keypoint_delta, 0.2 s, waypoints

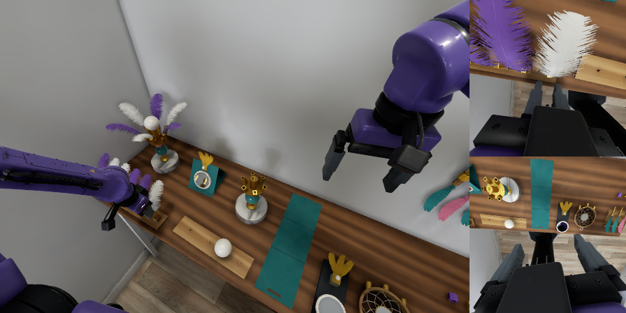R 220 293 227, 0 100 0, 97 0 -25, 94. L -299 640 345, 8 99 15, 88 0 -48, 22. Base. Camera 740, 0 73 69, 100 0 0

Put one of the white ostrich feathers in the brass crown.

R501500500 L503513503499500499499500500 B500500500
